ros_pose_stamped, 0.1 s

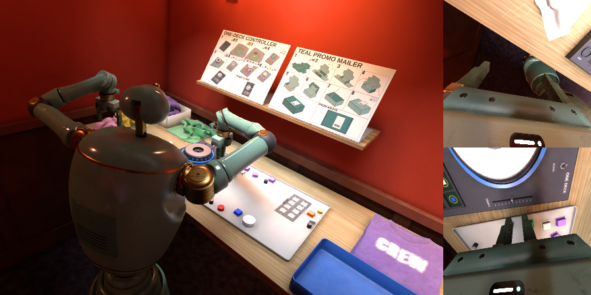R 544 -128 104, 1 0 -100, 97 -23 1, 20. L 366 399 199, 0 0 -100, 0 -100 0, 110. Base. Camera -570 -565 826, 81 32 -49, 42 -90 11
right_pose: {position: {x: 0.5441, y: -0.1276, z: 0.1041}, orientation: {x: 0.783, y: 0.622, z: 0.002, w: 0.004}}
right_gripper: {position: 0.0199}
left_pose: {position: {x: 0.3665, y: 0.3992, z: 0.1988}, orientation: {x: -1.000, y: -0.001, z: 0.001, w: 0.002}}
left_gripper: {position: 0.1100}
base: {forward: 0.0000, left: 0.0000, turn_left: 0.000}

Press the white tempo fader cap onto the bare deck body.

right_pose: {position: {x: 0.5322, y: -0.1807, z: 0.0996}, orientation: {x: 0.772, y: 0.636, z: -0.003, w: 0.000}}
left_pose: {position: {x: 0.3664, y: 0.3991, z: 0.1989}, orientation: {x: -1.000, y: -0.001, z: 0.001, w: 0.003}}
base: {forward: -0.0002, left: 0.0000, turn_left: 0.000}
